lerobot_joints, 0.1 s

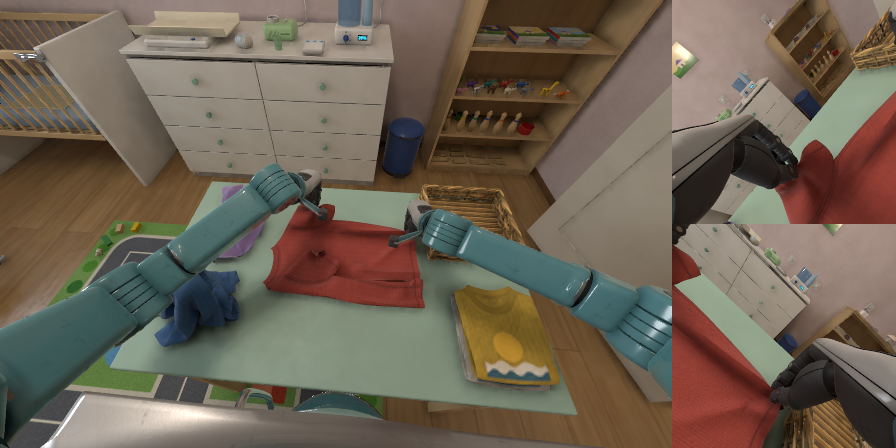R joints 52 35 -73 98 10 -65 71, 553 -150 835, 17 0 -99, 99 0 17, 0, tips 15 39 125, 20 52 126, 4 50 125. L joints 43 21 -47 94 12 -67 38, 583 105 882, 17 -1 -98, -97 19 -17, 0, tips 15 -38 125, 23 -50 125, 5 -49 125. Torso joints 326. Base. Camera 136 6 1374, 61 5 -79, 9 -100 0
{"right_j1.pos": 52.4, "right_j2.pos": 34.8, "right_j3.pos": -72.5, "right_j4.pos": 98.0, "right_j5.pos": 10.2, "right_j6.pos": -64.6, "right_j7.pos": 71.3, "right_grip.pos": 0, "right_thumb_x.pos": 14.9, "right_thumb_y.pos": 38.9, "right_thumb_z.pos": 125.2, "right_index_x.pos": 20.4, "right_index_y.pos": 51.6, "right_index_z.pos": 126.0, "right_middle_x.pos": 3.8, "right_middle_y.pos": 49.8, "right_middle_z.pos": 125.2, "left_j1.pos": 43.3, "left_j2.pos": 20.8, "left_j3.pos": -46.8, "left_j4.pos": 94.0, "left_j5.pos": 12.0, "left_j6.pos": -67.3, "left_j7.pos": 37.7, "left_grip.pos": 0, "left_thumb_x.pos": 15.1, "left_thumb_y.pos": -38.1, "left_thumb_z.pos": 124.7, "left_index_x.pos": 23.0, "left_index_y.pos": -49.9, "left_index_z.pos": 125.5, "left_middle_x.pos": 4.8, "left_middle_y.pos": -49.4, "left_middle_z.pos": 125.0, "t1.pos": 325.9, "forward.pos": 0.0, "left.pos": 0.0, "turn_left.pos": 0.0}

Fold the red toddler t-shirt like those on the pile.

{"right_j1.pos": 51.0, "right_j2.pos": 36.1, "right_j3.pos": -72.6, "right_j4.pos": 101.3, "right_j5.pos": 6.6, "right_j6.pos": -65.8, "right_j7.pos": 73.1, "right_grip.pos": 0, "right_thumb_x.pos": 17.0, "right_thumb_y.pos": 58.3, "right_thumb_z.pos": 118.3, "right_index_x.pos": 19.6, "right_index_y.pos": 38.9, "right_index_z.pos": 121.0, "right_middle_x.pos": 4.3, "right_middle_y.pos": 45.2, "right_middle_z.pos": 122.9, "left_j1.pos": 40.1, "left_j2.pos": 21.9, "left_j3.pos": -46.5, "left_j4.pos": 100.8, "left_j5.pos": 7.3, "left_j6.pos": -70.5, "left_j7.pos": 41.4, "left_grip.pos": 0, "left_thumb_x.pos": 16.8, "left_thumb_y.pos": -56.4, "left_thumb_z.pos": 117.9, "left_index_x.pos": 20.3, "left_index_y.pos": -38.7, "left_index_z.pos": 120.9, "left_middle_x.pos": 4.8, "left_middle_y.pos": -45.5, "left_middle_z.pos": 123.1, "t1.pos": 326.0, "forward.pos": 0.0, "left.pos": 0.0, "turn_left.pos": 0.0}
